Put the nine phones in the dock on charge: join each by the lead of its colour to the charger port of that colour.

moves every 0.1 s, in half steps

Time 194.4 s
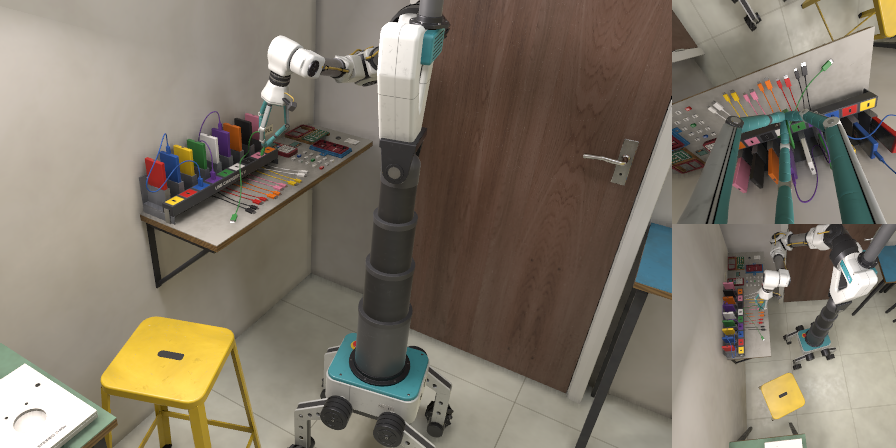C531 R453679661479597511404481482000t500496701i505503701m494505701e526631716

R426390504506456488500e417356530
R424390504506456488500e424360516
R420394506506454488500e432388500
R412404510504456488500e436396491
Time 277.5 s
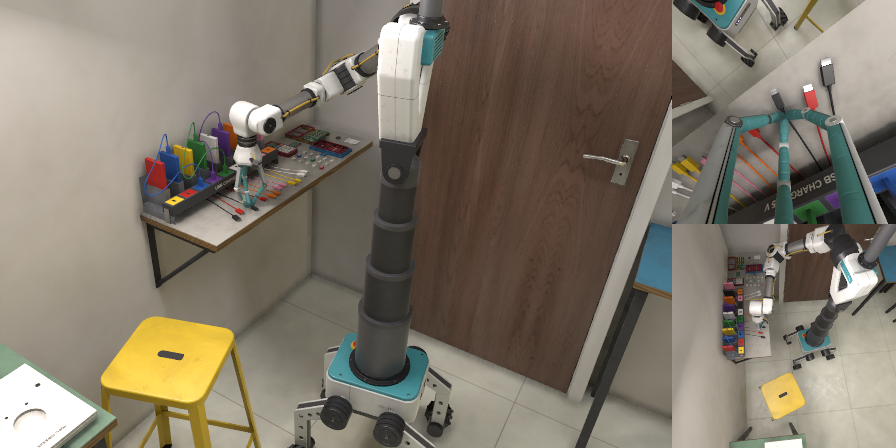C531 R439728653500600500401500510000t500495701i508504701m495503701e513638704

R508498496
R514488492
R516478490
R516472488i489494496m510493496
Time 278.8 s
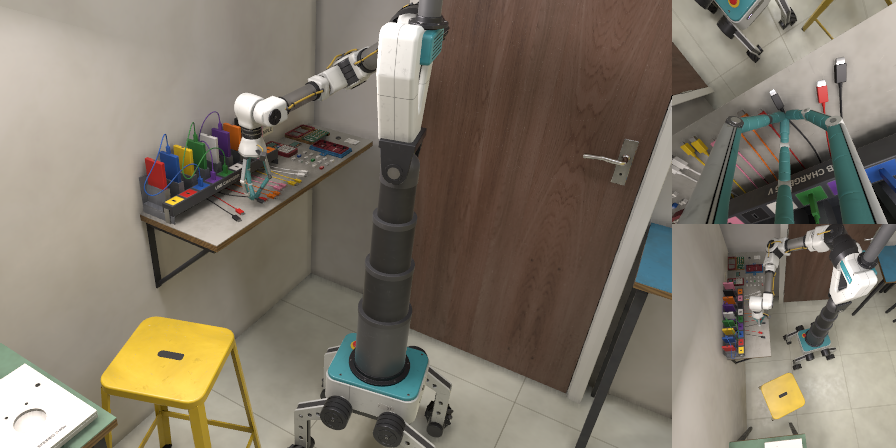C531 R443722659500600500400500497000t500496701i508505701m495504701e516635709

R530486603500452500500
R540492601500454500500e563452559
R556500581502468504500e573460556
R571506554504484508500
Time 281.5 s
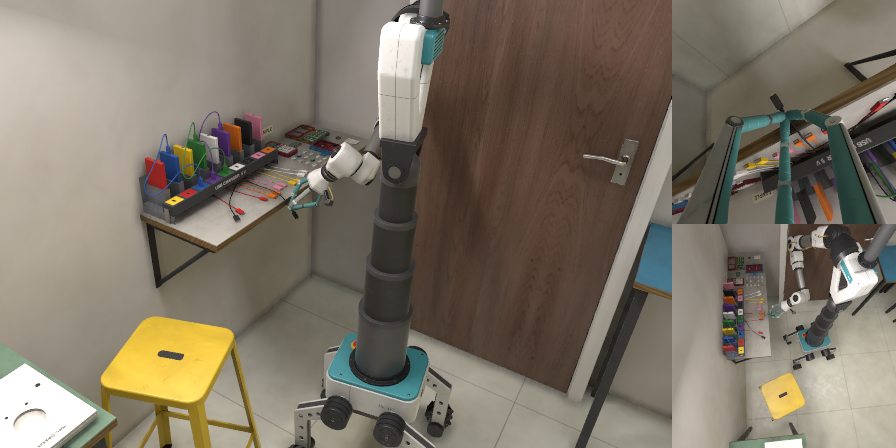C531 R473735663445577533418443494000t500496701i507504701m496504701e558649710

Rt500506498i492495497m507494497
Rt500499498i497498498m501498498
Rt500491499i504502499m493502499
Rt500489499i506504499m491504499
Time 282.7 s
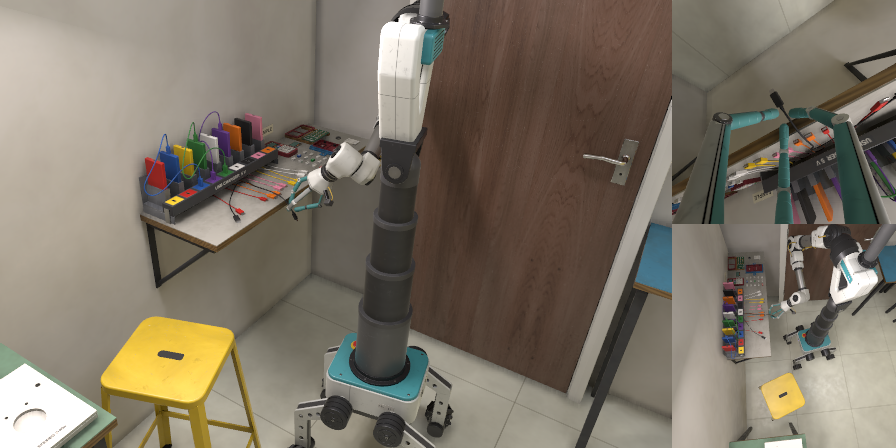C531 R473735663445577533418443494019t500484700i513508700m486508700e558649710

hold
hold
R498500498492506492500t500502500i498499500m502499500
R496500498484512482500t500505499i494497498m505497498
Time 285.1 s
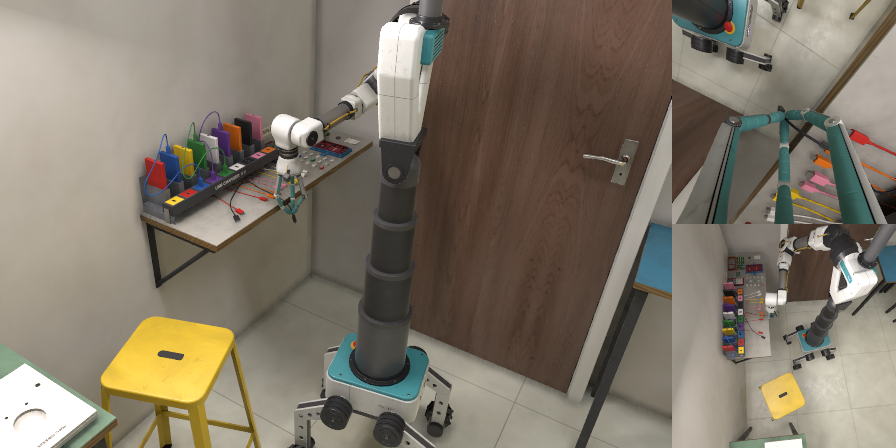C531 R473738662505600507414501552001t500495700i507505702m494504701e541647710

R504488496t500513495m514491493
R508476494
R512468492
R512468492
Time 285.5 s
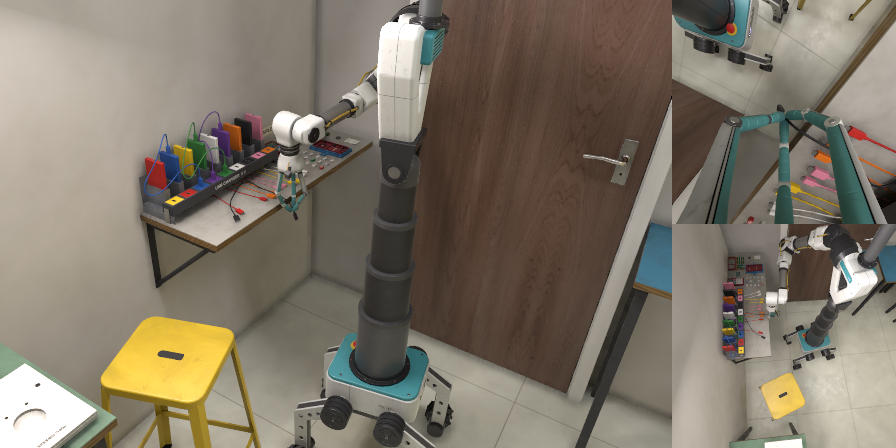C531 R474734661505600507414500552000t500496700i507505702m495503701e541646710

R508478494502500500500
R504486496
hold
hold
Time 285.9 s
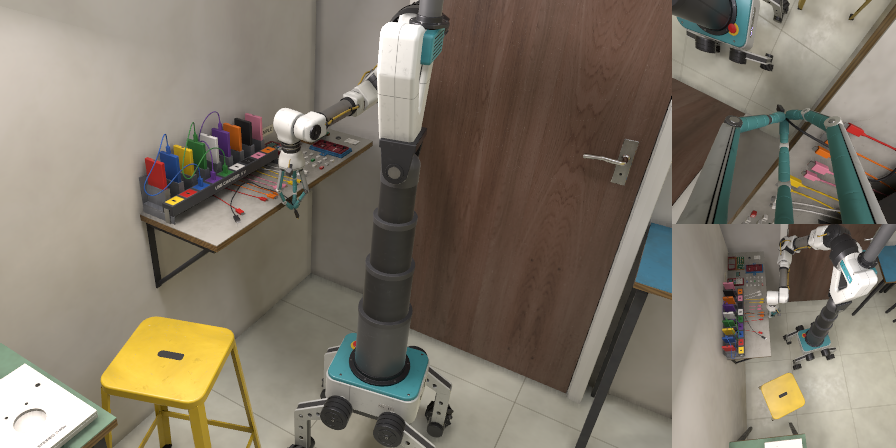C531 R474732661505600507414500552000t500496700i508505702m495503700e542646711

hold
hold
Rm513492494
hold
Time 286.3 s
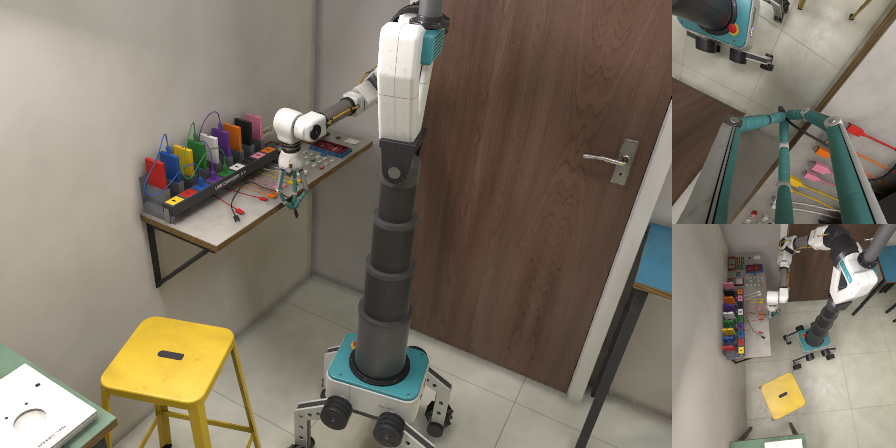C531 R474732661505600507414500552000t500496700i508504702m495503700e542646711

hold
hold
hold
hold
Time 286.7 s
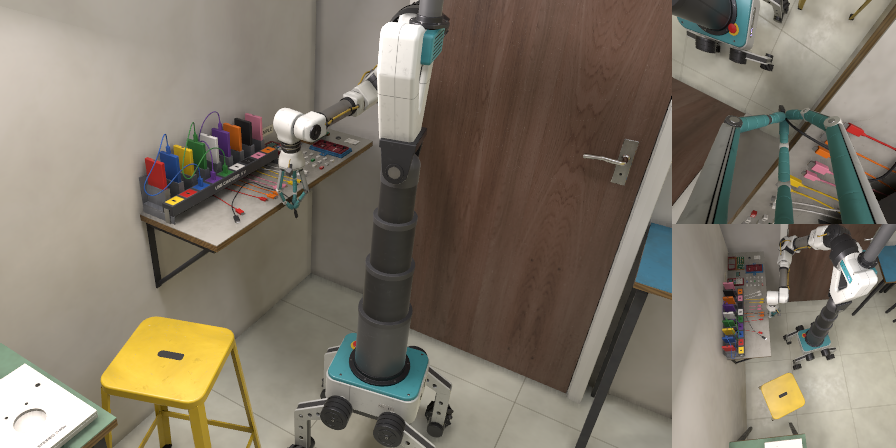C531 R474732661505600507414500552000t500496700i507504702m495503700e542646711

hold
hold
R504478494502494508500t500514495i480488491m516491493
R506456492506490516500t500520492i472484486m524486488
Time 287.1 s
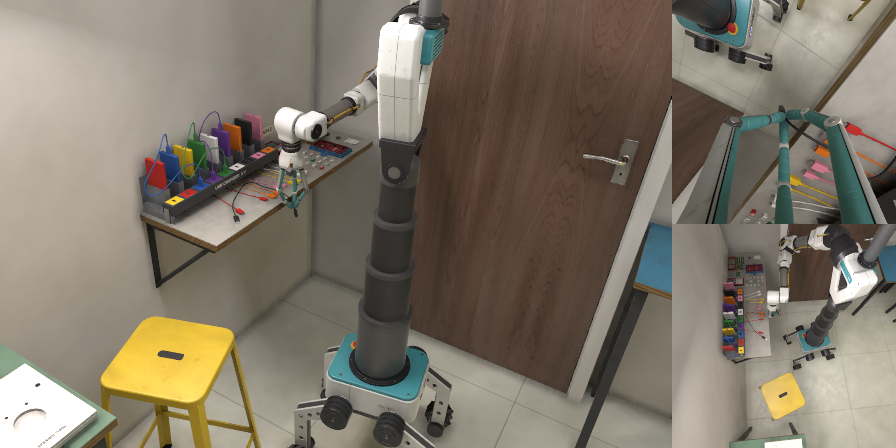C531 R474731661502600508414498550000t500496700i507504702m495503700e542645711

R508426488509482528500t500523490i468481483m528484485e531472529
R508404490513476532500
R500388500511472522500t500523490
R490380514508470506500
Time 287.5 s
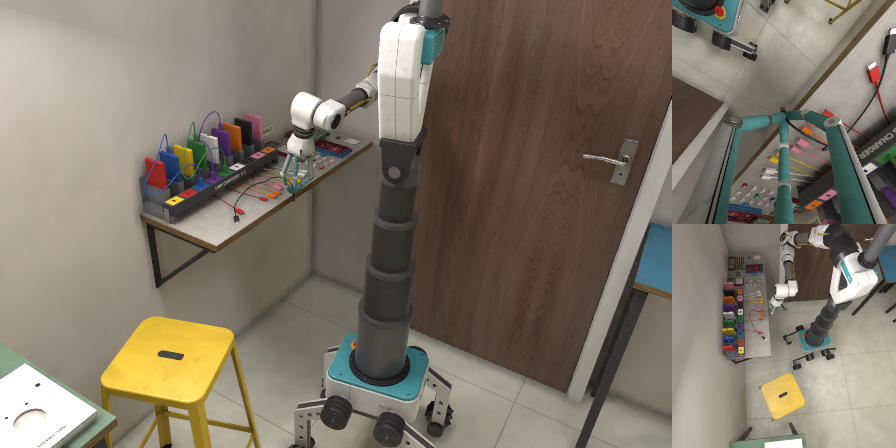C531 R474715661486598513409482537000t500497700i507505702m495503700e546641716

R477378531504468494500
R471382547500466488500m529484485
R469386557498464490500
R469388563498464494500
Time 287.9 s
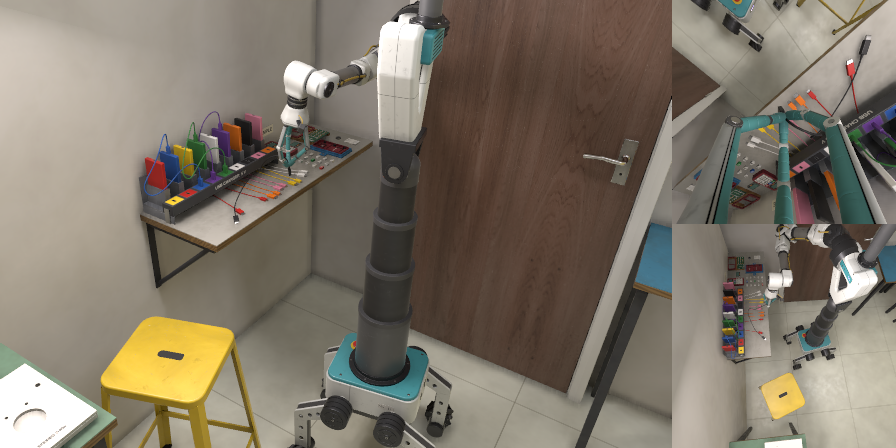C531 R469696669488599511403486518000t500498699i506505702m495502700e543630722

R470390565500464500500e515410546
R468392565502464504500
R469392563504462506500
R469392563508464508500
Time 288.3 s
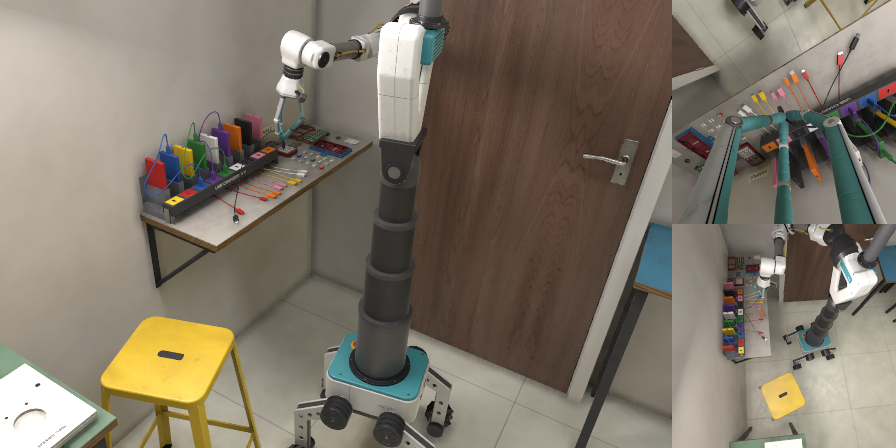C531 R464680679485598509401485500000t500498699i506505702m495502700e545616729

R469392563508464504500
R466394565508464500500
R462394567506466494500
R458398569504466494500
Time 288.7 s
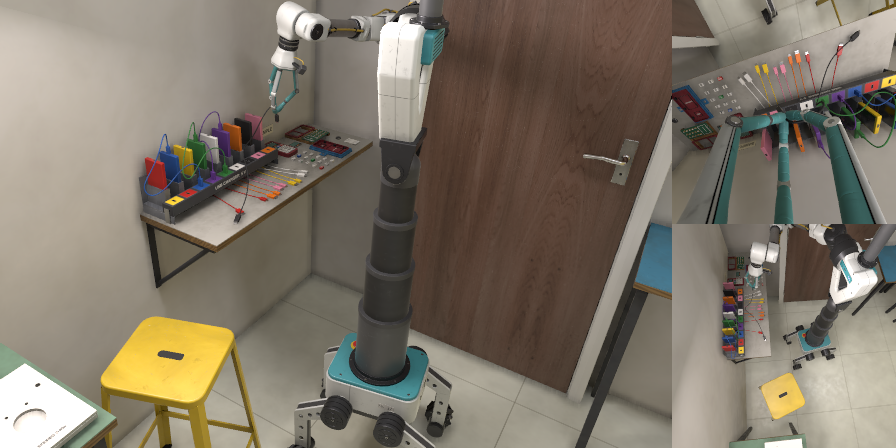C531 R457660692482598509404485476000t500498699i506505702m494502700e546606732

R448408575500466494500
R440420579498466496500
R430440584494466500500
R422458588492468504500
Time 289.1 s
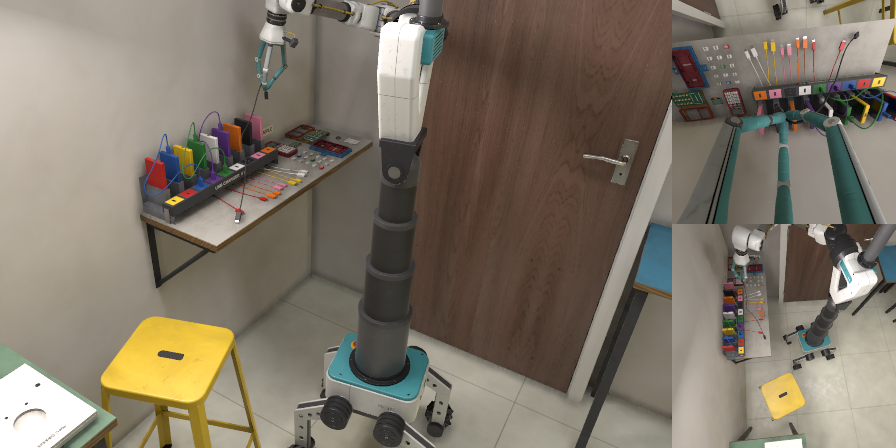C531 R447648706483598504410486458000t500498699i506505702m494502700e543600733

R416476590490470506500
R412492590488472508500
R416522582488474508500
R428552570490478508500e466512489
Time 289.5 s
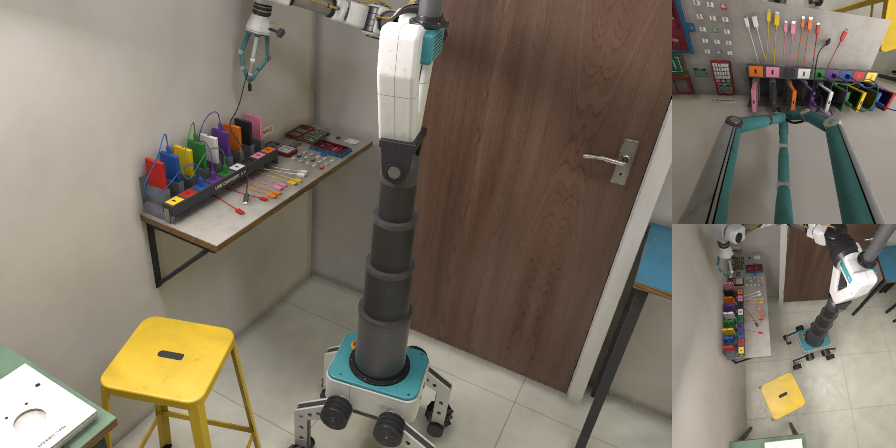C531 R432648720480598493419479445000t500498699i506505702m494502700e536601731

R451578547494486506500
R473590525
R490584508
R498568500
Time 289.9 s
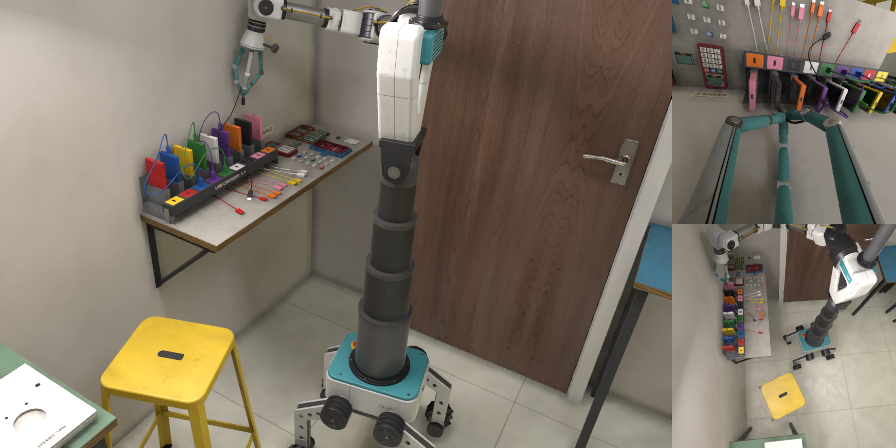C531 R427663725479597490422477442000t500498699i506505702m494502700e533605730

R500540498
hold
hold
hold
hold
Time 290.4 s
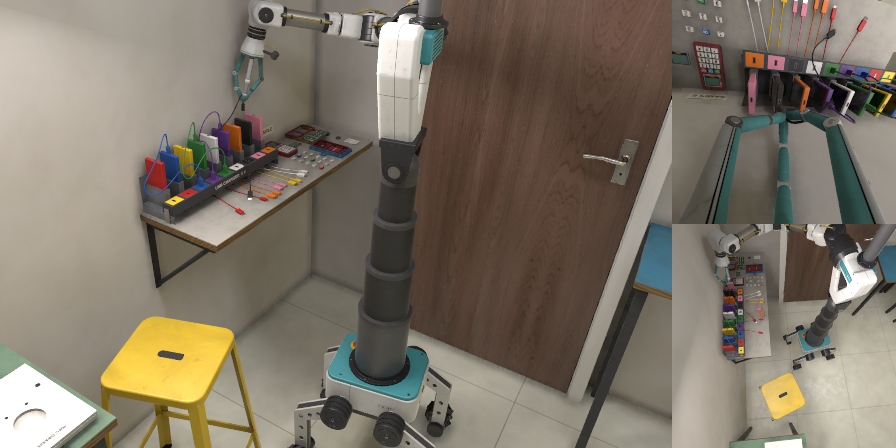C531 R427667725478597490422477442000t500498699i506505702m494502700e534607730

hold
hold
R502496494
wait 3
R504496492504512500500
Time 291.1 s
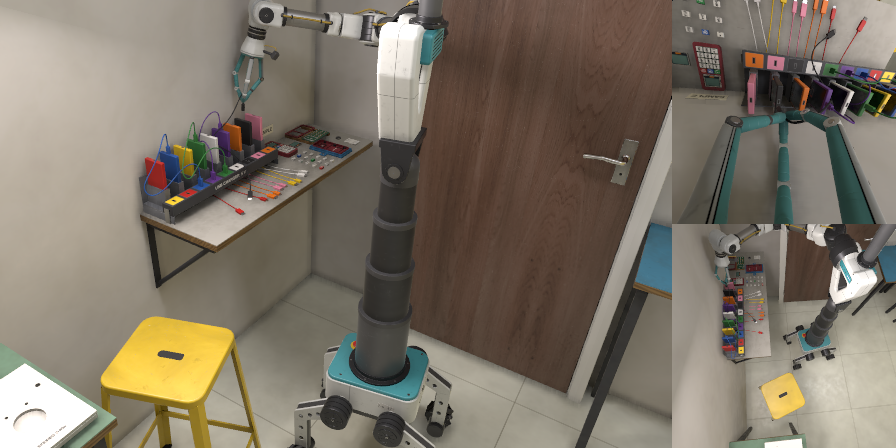C531 R427666725478597490422477442000t500498699i506505702m494502700e534607730

R508494488510526502500
R510494482514546502500
R511496478516562502500
R506500482504572504500
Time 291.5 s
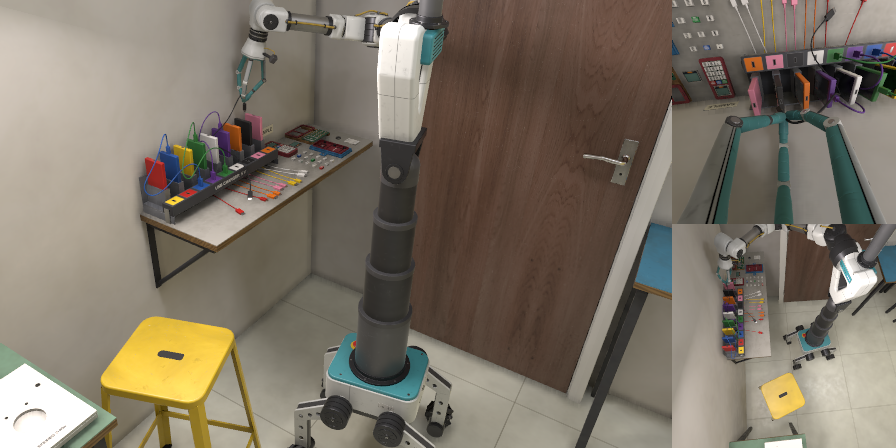C531 R428666723476597504409479464000t500498699i506505702m494502700e536607730

R502506490488574506500
R500508500476568509500
R498512504470556509500
R498518504476538507500
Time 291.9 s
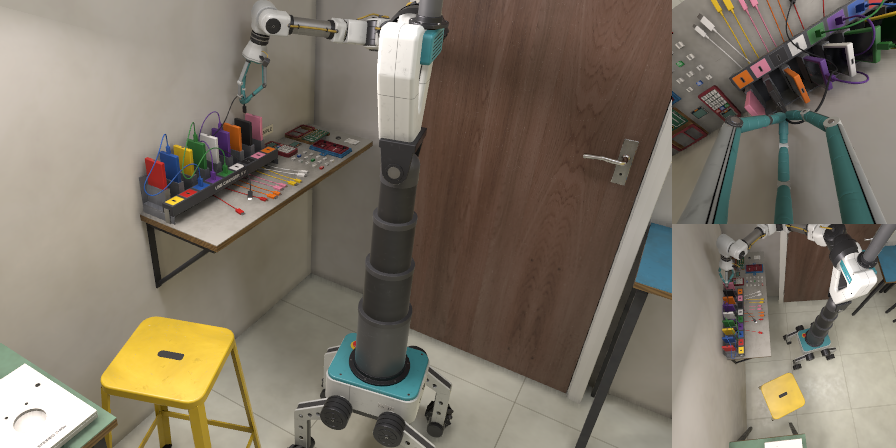C531 R427668723473596501404473503000t500498699i506505702m494502700e537610729

R498524500484522506500
R500520498
hold
hold
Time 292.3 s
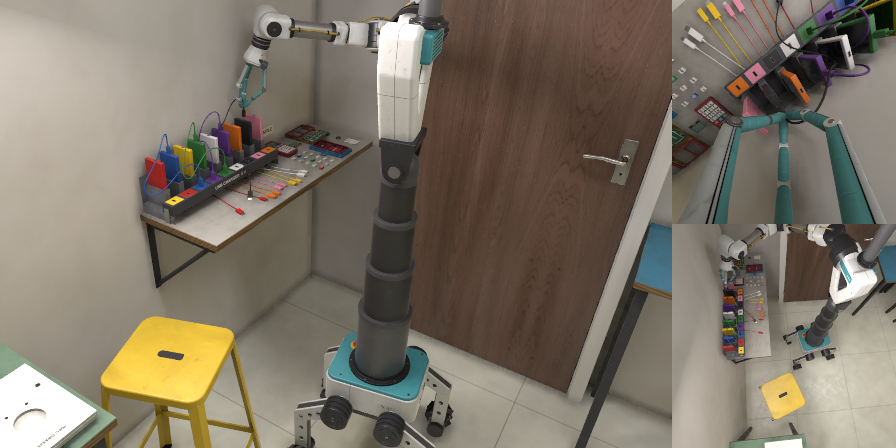C531 R427671724471596498405472511000t500498699i506504702m494502700e539612729

hold
hold
R498500502494504500500t500520492i471483485m526486487
R494504508490508500500t500518492i473484486m524487488
R494506508t500517493i475484487m523488489
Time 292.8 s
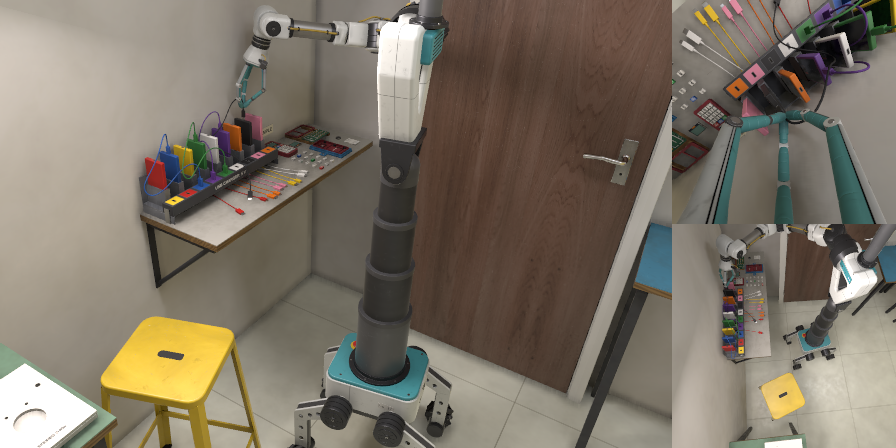C531 R426672724471596496405472514000t500498699i506505702m494502700e539612729

R496506504i476485488m522488490
R500506498t500516493m521489490
R502504496t500515494i477486489
R500502494506502496500m520489491
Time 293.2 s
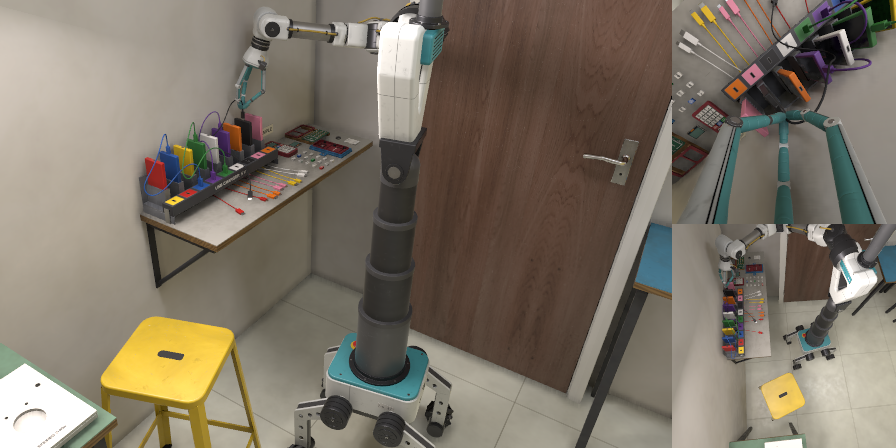C531 R426673725471596495405472515000t500498699i506505702m494503700e538612729

R498500492512502490500i478486489
R494500490518502486500
R494500490518502486500
R492500496514492490500
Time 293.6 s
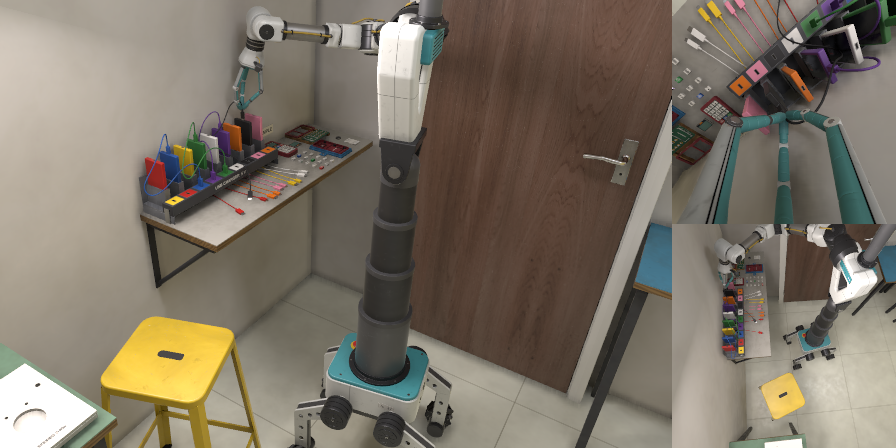C531 R425673724478597504404477514000t500498699i507505702m494503700e533613728

R490500502508486494500t500514494m519490491
R494500502504490498500
R502500498502502500500
R514500490500518500500e510496504
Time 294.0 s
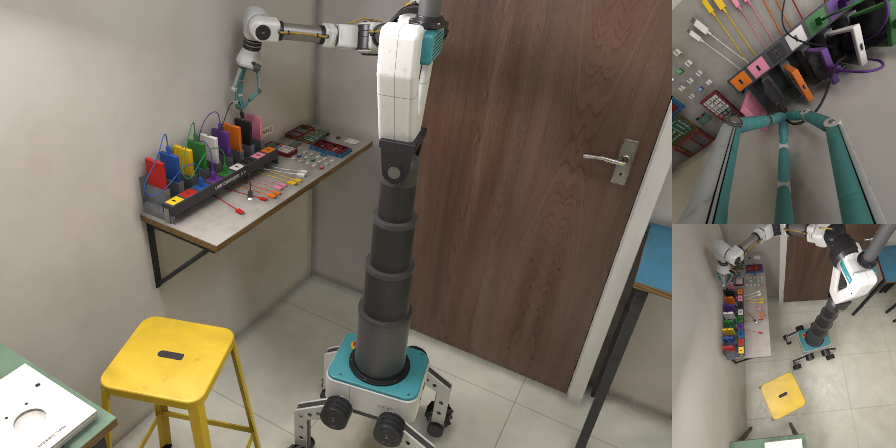C531 R425673725479598505403478510000t500498699i506505702m494503700e531613727

R520500486500528500500
R516500488500520500500
R506502494500506500500
R498502500500492500500
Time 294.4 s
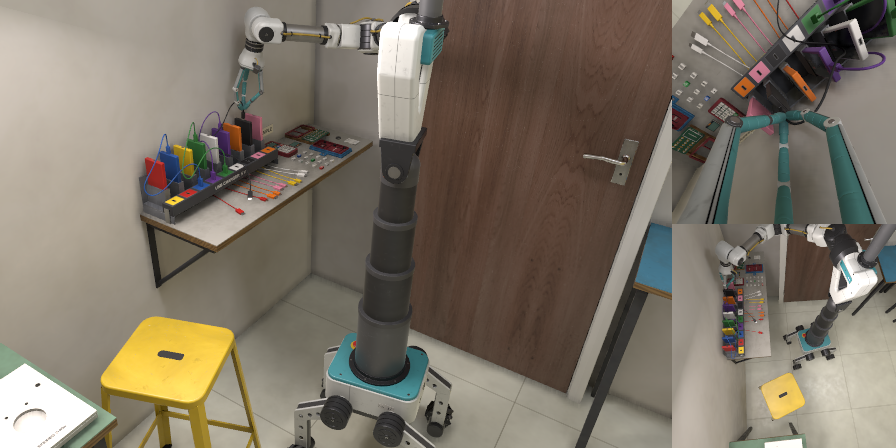C531 R427674724479598507404478519000t500498699i506505702m494503700e532612727

R494502502500488500500
hold
hold
hold
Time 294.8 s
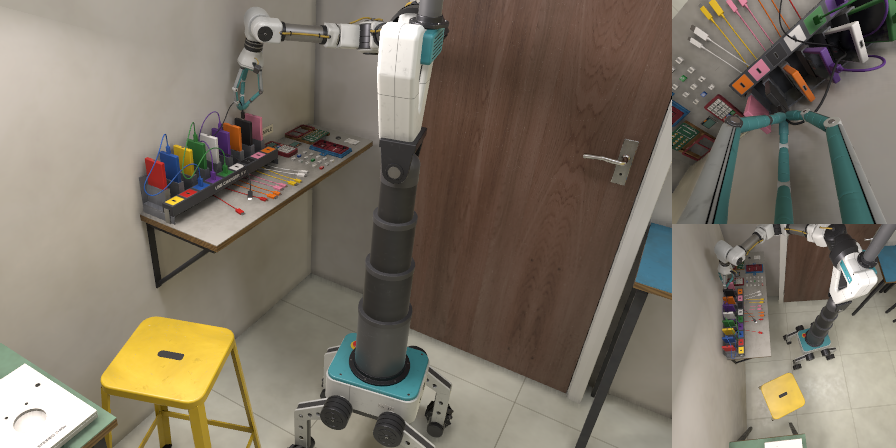C531 R426674724479598506403478515000t500498699i506505702m494503700e532612727

hold
R502504500
R502508500
R502510500
R502512500
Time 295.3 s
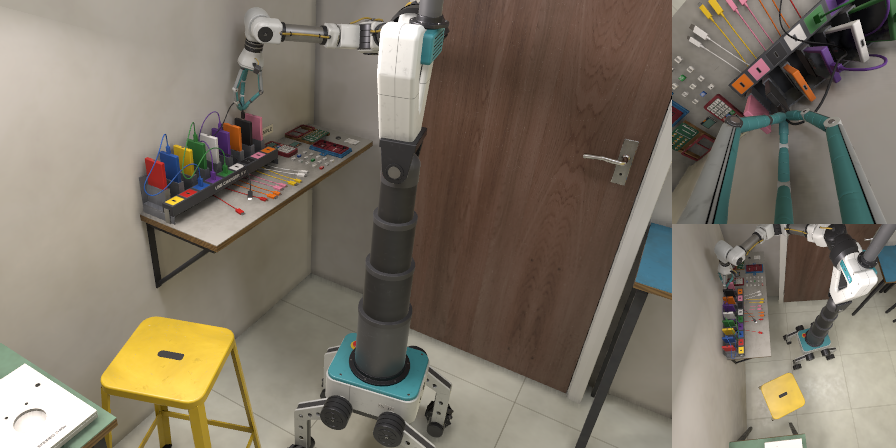C531 R426674725479597506404478515000t500498699i506505702m494503700e532612727

R502514498
R502516498
R502518496t500514495
R502520496t500508498i486490494m512493496
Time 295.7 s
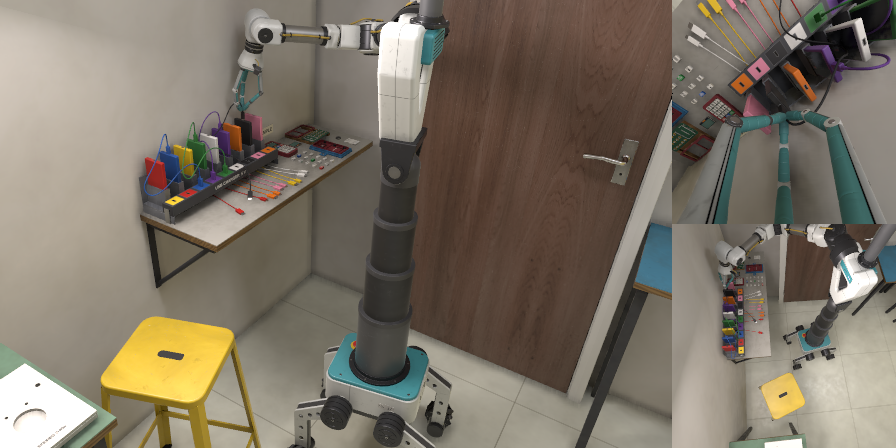C531 R426675725478597506404478515000t500498699i506505702m494503700e532613727

R504520496t500509497i485489493m513492495
R504522496i484489493m514492495
Ri485489493
Rt500510496i483488492m515491494
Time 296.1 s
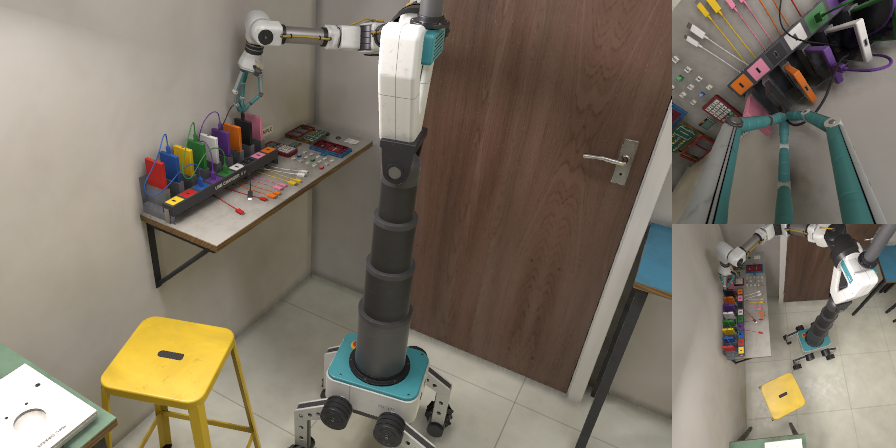C531 R426676725478597507404477515000t500498699i506506702m494504700e532613727

Rt500511496i482487491m516490493
Rt500512496i480486491m518490493
Rt500513495i479486490m519489492
hold
R502512498
R502504498
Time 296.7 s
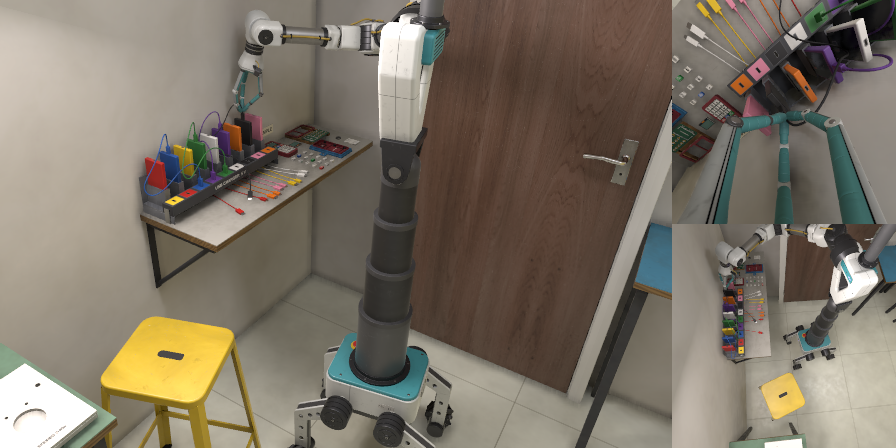C531 R426676725478597507404477515000t500499699i506506701m494504700e532613727

R502496496t500511496i481487491m517490493
R502490496t500501498i492493494m507496496
R502488496t500489500i504500497m496502499
Rt500486501i508503498m492505500
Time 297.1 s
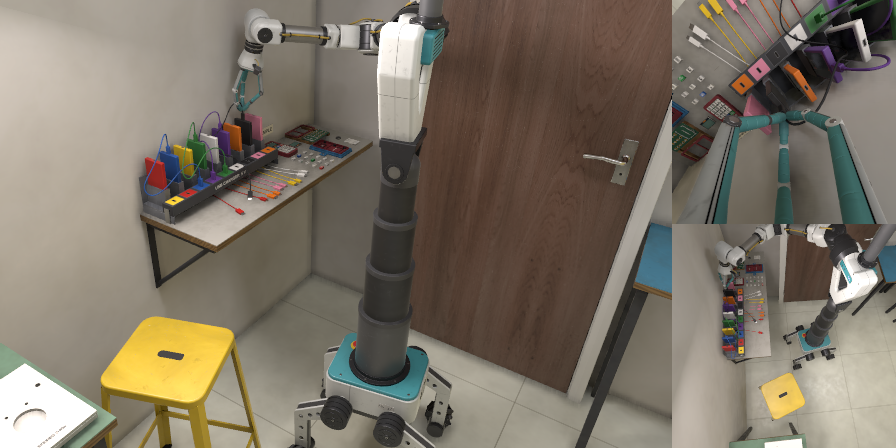C531 R426675725479598506403478515000t500497698i507505701m494503700e532613727

Rt500485502i508504499
hold
Rt500498500i502501500
Rt500501500i499500500
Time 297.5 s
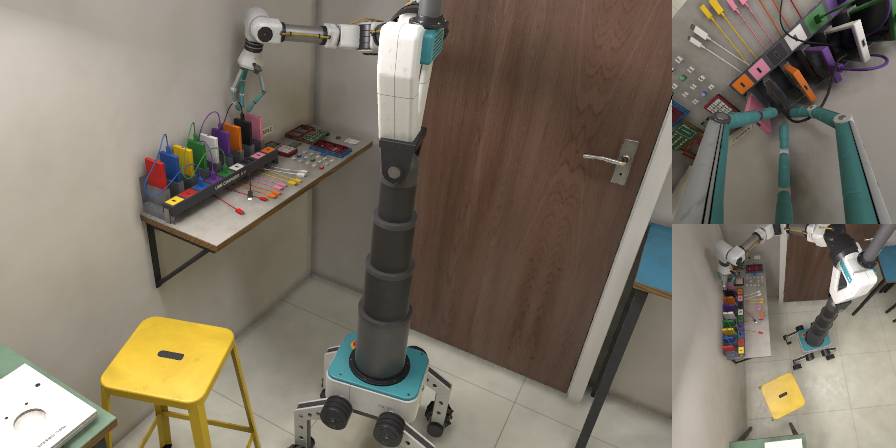C531 R426674725479598506403478514022t500482700i515508699m486508700e532613727

R502494496i500500501m499501500
R508480494i500501501
R516462494i500501500
R528448493
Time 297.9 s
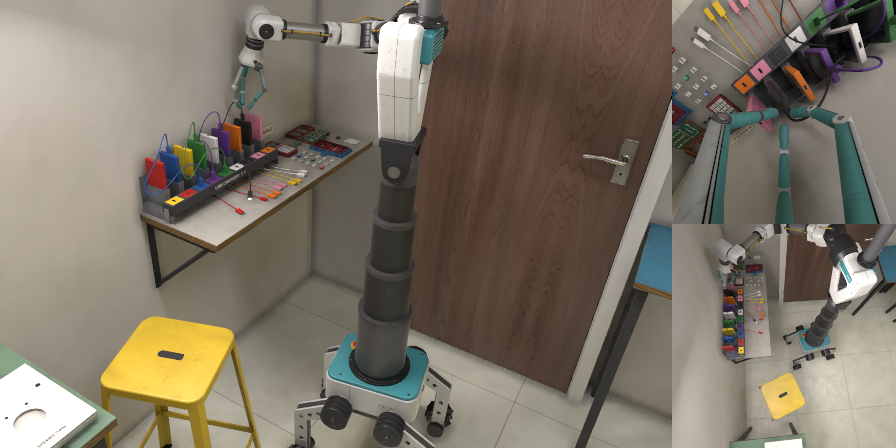C531 R427671724479598506403478514022t500483700i515509700m485509700e533612728

R540442487500498498500t500504500i496498500m503498500
R553446469502498496500t500506500i496497500m505497500
R559456443504496494500t500506500i496497500
R554476413506492492500t500506500i495497500m505497500
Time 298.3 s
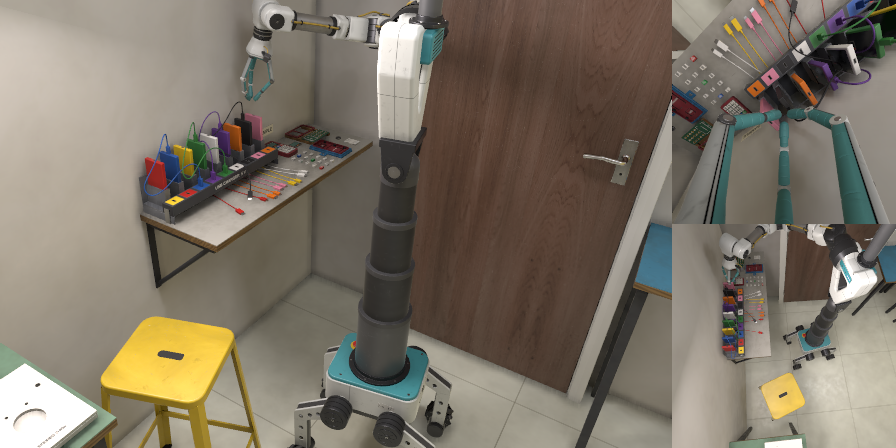C531 R435663719481598507403480513010t500489700i510506700m490506700e538608730

R545494391508490488500t500506500i495497500m505497500
R535508379508488486500t500506500i495497500m505497500e472512489
R529514373510488486500t500505500i495497500m505497500
R529514373510488486500t500504499i496498499m503498499
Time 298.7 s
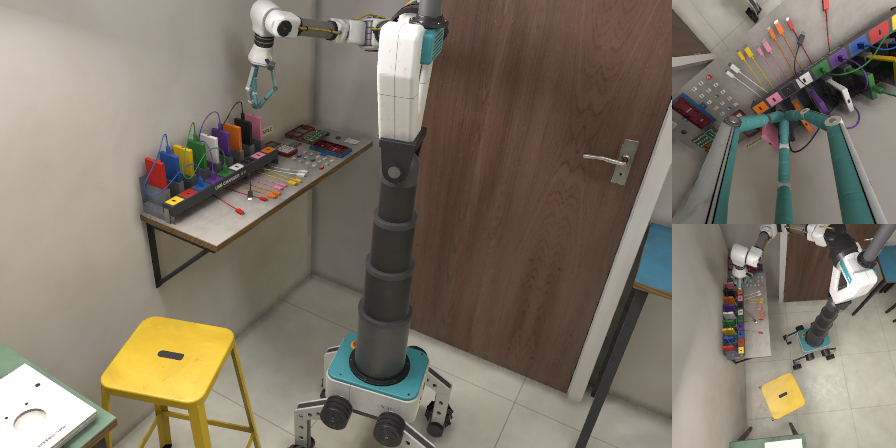C531 R442664699487598512401486505000t500495701i506504700m494504700e534610728

R531516371510488486500t500507497i493496497m507496497e443510477
R529518373510488486500i493496497m507495497e434486478
R525524375510488486500e428466480
R519542382508488486500t500506498e427472474
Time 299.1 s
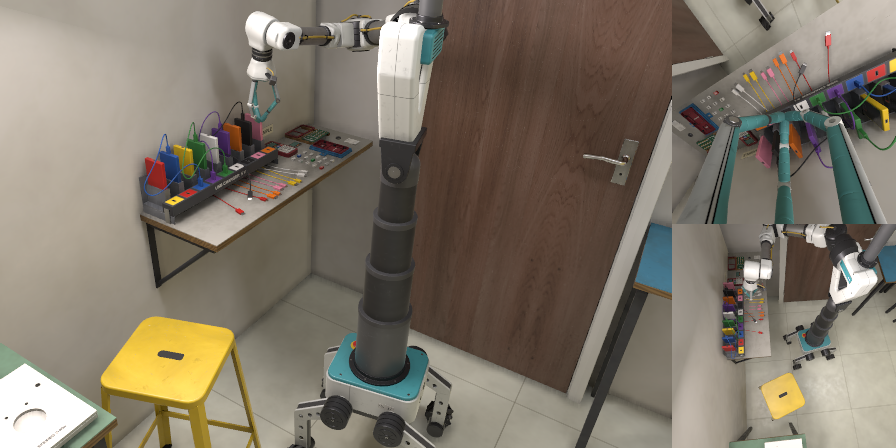C531 R446667681493598517400493498000t500496700i505504700m495504700e522610724

R508560396508488488500e431500464
R494584428506490490500e449528463
R479602459e467546463
R468612491e487546474
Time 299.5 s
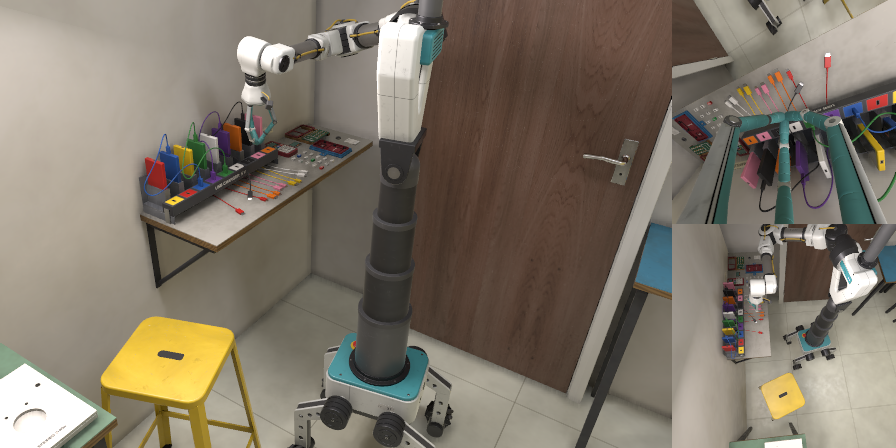C531 R445682667498598520400500492000t500496700i505504700m495504700e511612718

R462614511
R462616519500500500500t500503499i496497498m504497498
R464616519t500496499i502501499m498501499
R472612519t500491500i506503500m494503500
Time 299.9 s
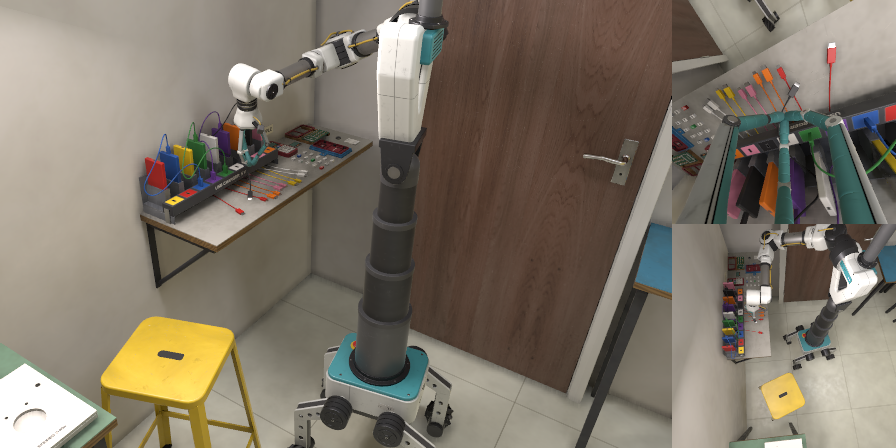C531 R438702671499598520400501492002t500493699i506504699m494504699e509620713

R482604518t500493500
R492586516i504502500m496502500
R498566512t500499500
R500538506e506510498
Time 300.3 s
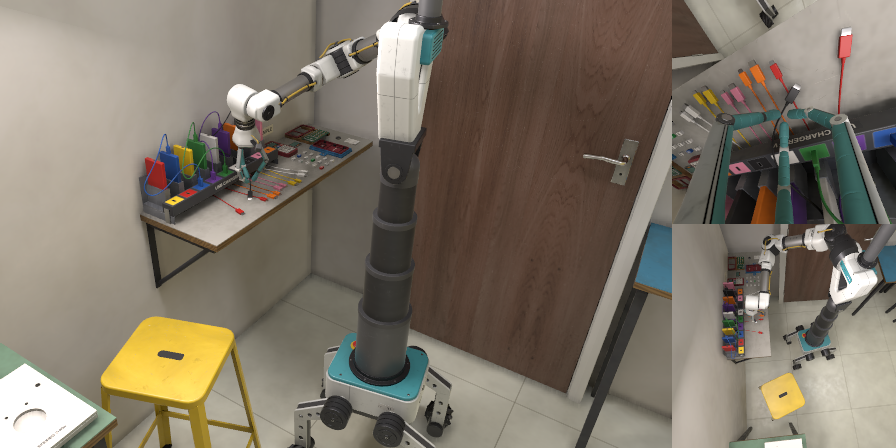C531 R437716673499598520400501492013t500487700i511506699m489506699e510626710

hold
hold
hold
hold
R500512500
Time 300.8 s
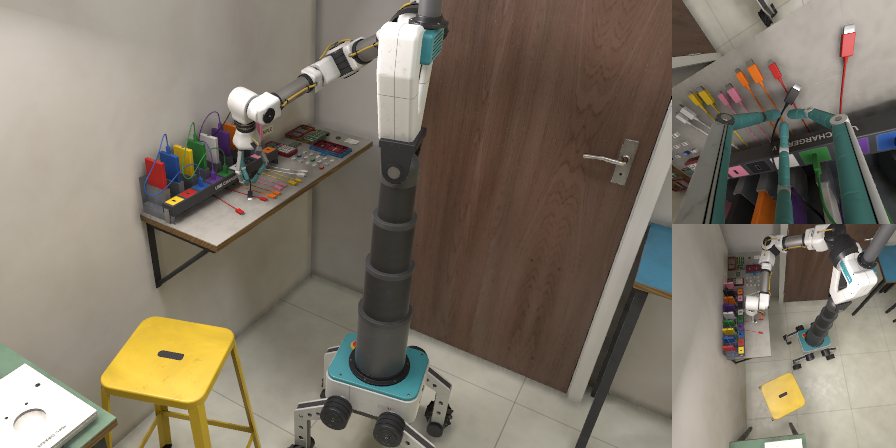C531 R436718674498598520400500492013t500487700i511507699m489507699e510626710

R500524502
R500530504
R500528504
R500524504
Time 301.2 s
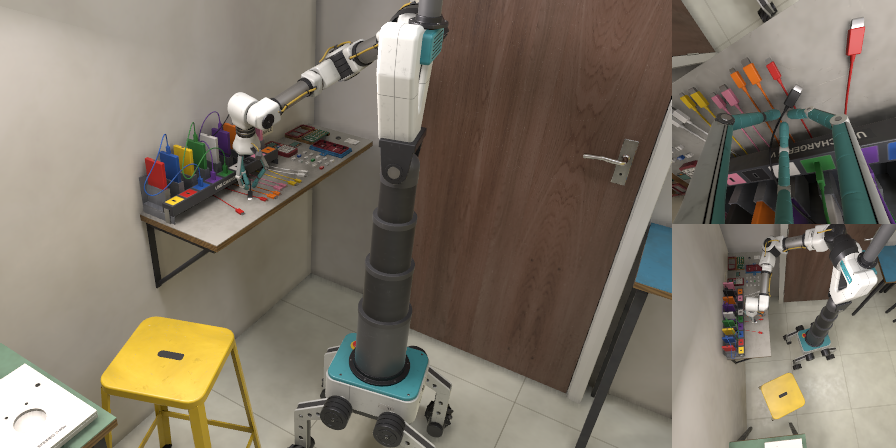C531 R436723675499598520400500492013t500487700i511507699m489507699e510628709

R500520502500498502500
R500512502
R502506500
R502500498
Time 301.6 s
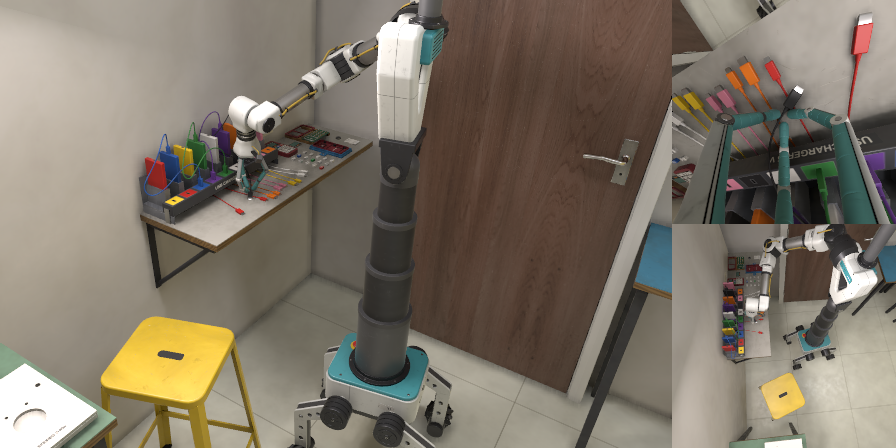C531 R436726675498598520400500491013t500487700i511507699m489507699e511629709

Rt500503500i498499500m502499500
Rt500505500i496498500m504497500
Rt500505500
Rt500505500i496497500m504497500
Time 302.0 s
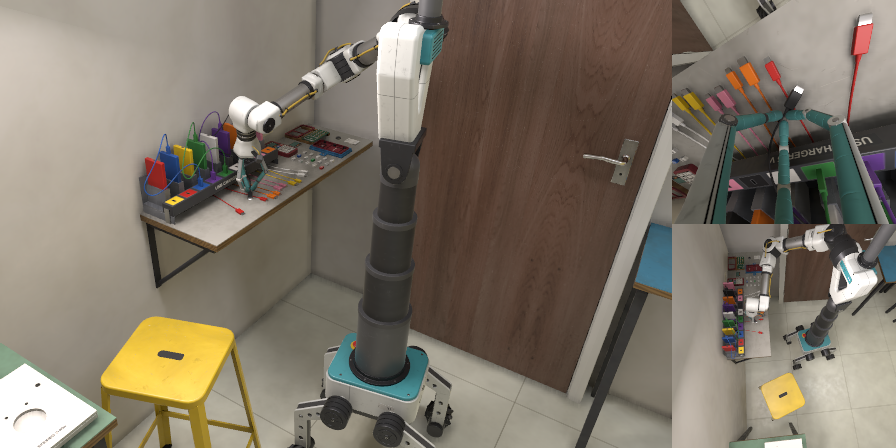C531 R436726675498598520400500491007t500491700i508505700m491505700e511629709

Rt500506500i496497500m505497500
Rt500507499i496497500m506497499
Rt500508499i495496500m507496499
Rt500503498i494495499m504498498
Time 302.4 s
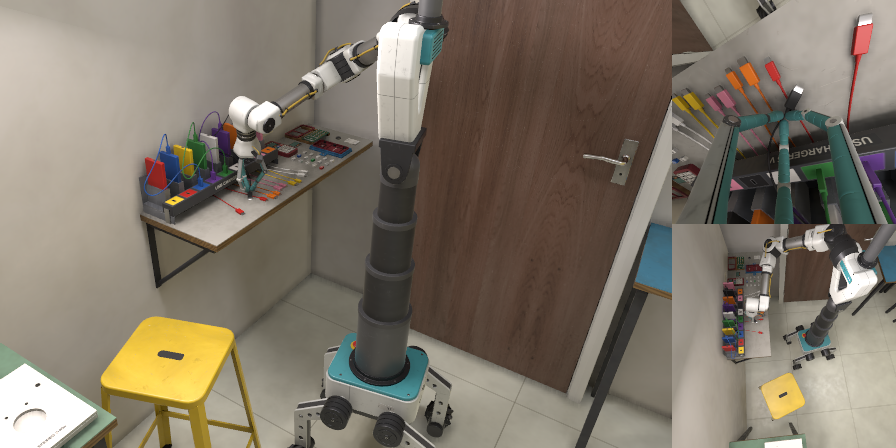C531 R436726675498598520400499491005t500492701i506505701m492505701e511629709

Ri493495498
Rt500506498i496496498m505497498
Rt500511497i492495496m509494497
hold
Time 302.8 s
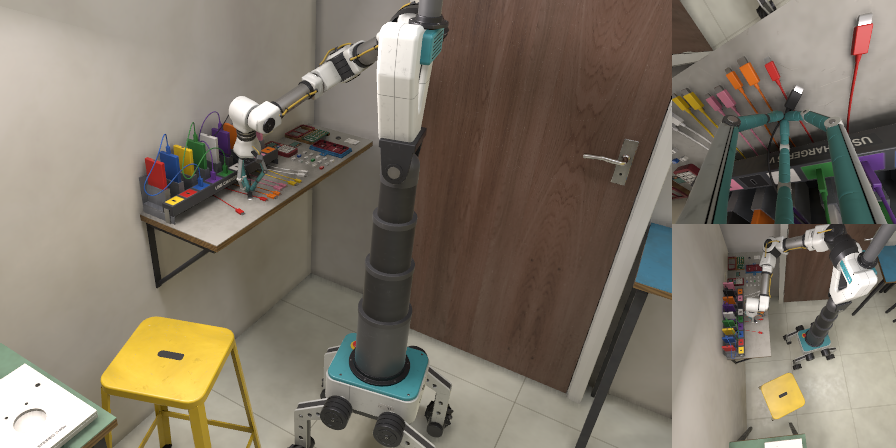C531 R436726675498598520400499491002t500493701i506505701m494505700e511629709

R502496498
R504488496
R508478494
R510470492
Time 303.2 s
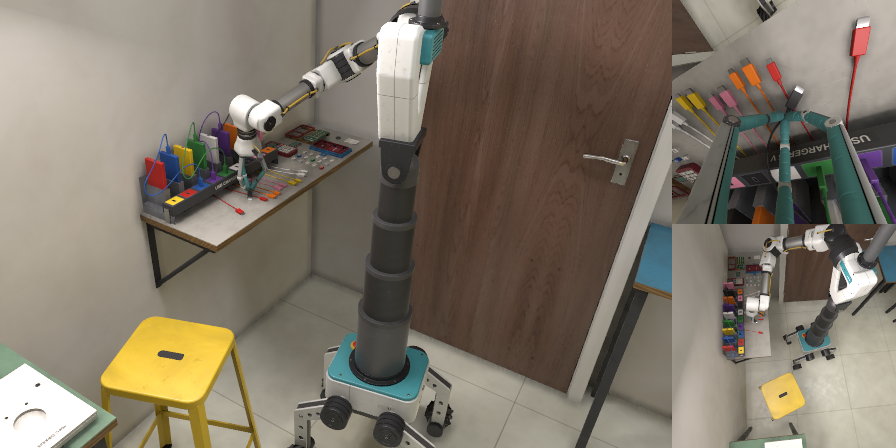C531 R437724675498598520400499491002t500493701i505506701m495505700e511629709

R510470492
R508478494
hold
hold
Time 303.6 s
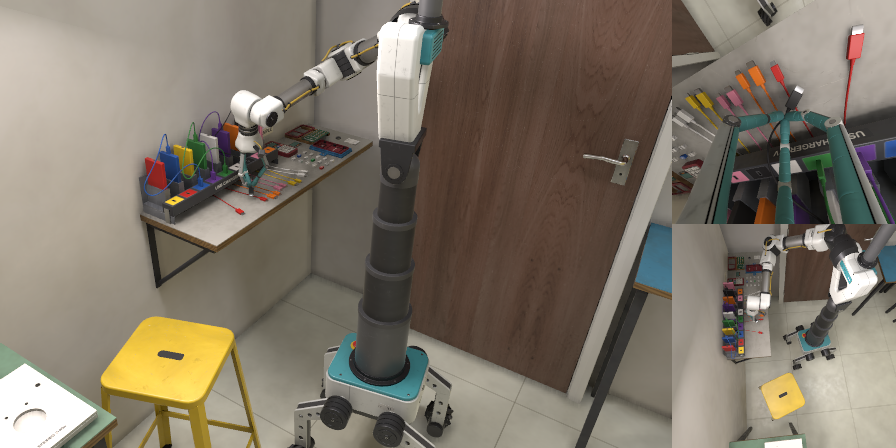C531 R438721674498598520400499491002t500493701i505506701m495505700e512628711

hold
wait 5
R522498499500488500500
R548498501500474500500
R582498506502454500500e563478549
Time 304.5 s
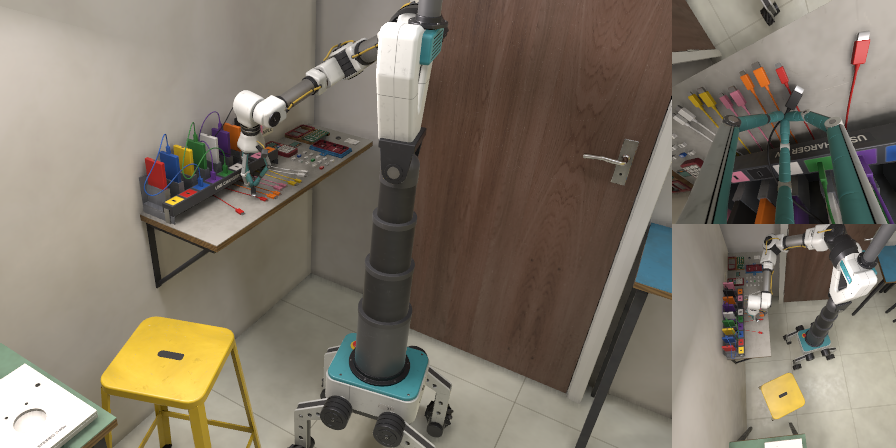C531 R439721674497598520401500488002t500493701i505506701m495505700e515627712

R606498508502440500500
R624498511500428498500
R634500511500424500500
R638508509506422504500
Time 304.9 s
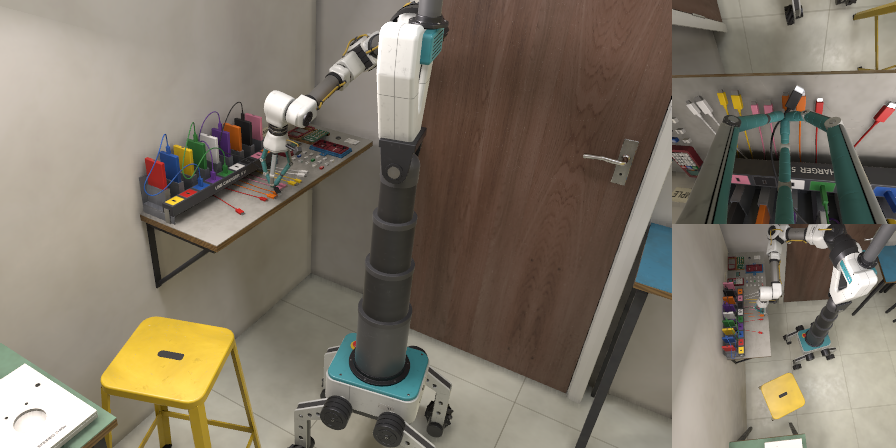C531 R459721677489598518414500450002t500493701i505506701m495505700e530622723

R636520507514426512500
R616538499523438525500
R594554492531452537500
R568566488537464549500e566554482
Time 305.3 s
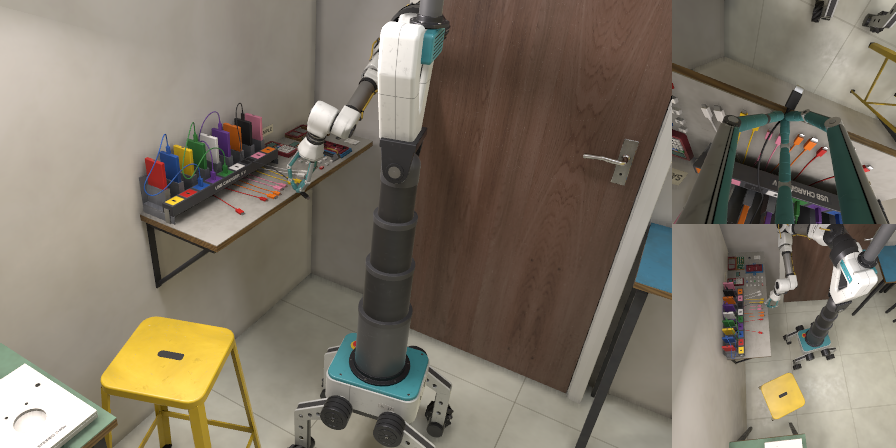C531 R478727678471593522439499421002t500493701i505506701m495505700e550623727

R546568491541476555500
R526560491537484555500
R510546492529492549500
R500528494519496534500t500506497i495494497m504496497
